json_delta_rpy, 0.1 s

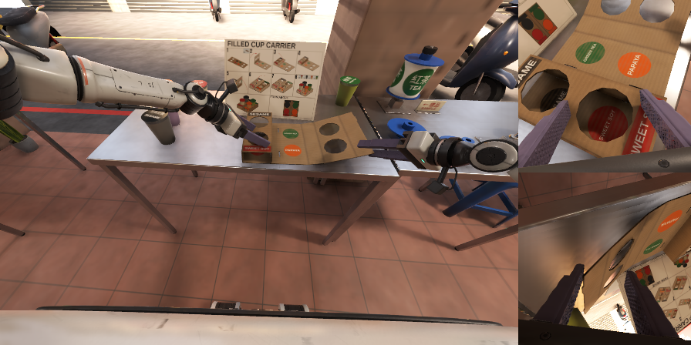R 575 -344 880, 70 41 -59, 1 81 58, 56. L 644 18 874, 36 -63 -69, -87 -49 0, 96. Base. Camera 145 2 1264, 64 2 -77, 3 -100 0

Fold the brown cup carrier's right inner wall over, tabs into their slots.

{"right": {"position": {"x": 1.1, "y": 2.2, "z": 6.0}, "rotation": {"roll": 0.8, "pitch": -2.5, "yaw": -2.1}}}
